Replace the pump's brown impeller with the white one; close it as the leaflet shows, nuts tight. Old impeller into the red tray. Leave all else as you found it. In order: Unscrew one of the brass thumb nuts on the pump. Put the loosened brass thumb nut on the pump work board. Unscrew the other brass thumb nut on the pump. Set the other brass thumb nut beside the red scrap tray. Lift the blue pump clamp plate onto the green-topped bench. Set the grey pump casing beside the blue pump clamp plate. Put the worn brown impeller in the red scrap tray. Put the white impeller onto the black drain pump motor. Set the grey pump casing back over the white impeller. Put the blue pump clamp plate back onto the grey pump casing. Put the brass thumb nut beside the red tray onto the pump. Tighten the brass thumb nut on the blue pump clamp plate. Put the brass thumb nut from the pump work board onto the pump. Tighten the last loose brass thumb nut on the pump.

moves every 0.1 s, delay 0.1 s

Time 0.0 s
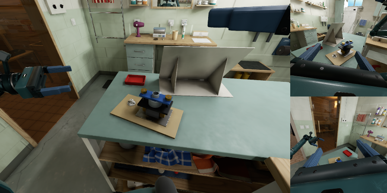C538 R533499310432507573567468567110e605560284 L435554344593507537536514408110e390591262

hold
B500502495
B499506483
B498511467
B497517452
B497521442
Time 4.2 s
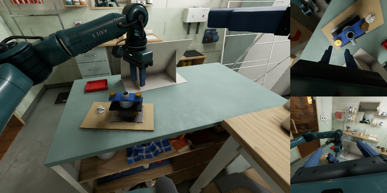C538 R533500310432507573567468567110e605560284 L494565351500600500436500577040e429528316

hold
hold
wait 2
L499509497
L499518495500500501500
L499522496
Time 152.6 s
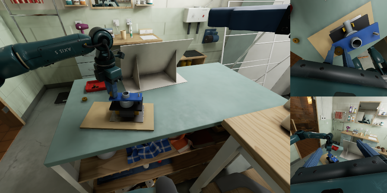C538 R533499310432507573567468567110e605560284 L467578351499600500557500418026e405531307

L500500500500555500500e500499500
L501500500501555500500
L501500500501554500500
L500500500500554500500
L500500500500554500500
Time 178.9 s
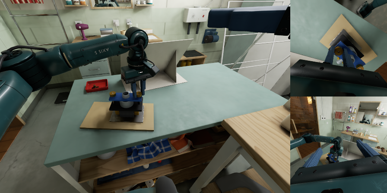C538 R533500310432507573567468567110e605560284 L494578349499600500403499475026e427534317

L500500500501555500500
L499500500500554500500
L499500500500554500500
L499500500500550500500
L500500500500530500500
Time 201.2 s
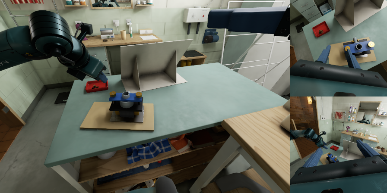C538 R533500310432507573567468567110e605561284 L455554348502574567595519476050e383534288

L477496497505483483500
L486503497501494494500
L494504499
hold
hold
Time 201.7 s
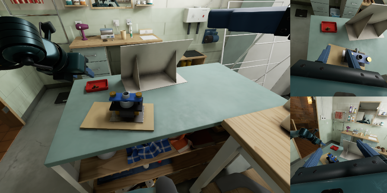C538 R533500310432507573567468567110e605560284 L446553347502570572600500498050e378536281

hold
hold
hold
hold
hold
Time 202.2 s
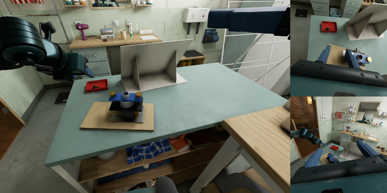C538 R533500310432507573567468567110e605561284 L446553347501570571600500498050e378536281

hold
hold
hold
hold
hold
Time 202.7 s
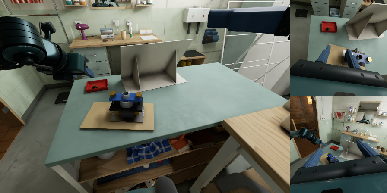C538 R533500310432507573567468567110e605561284 L446553347501570571600500498050e378536281

done
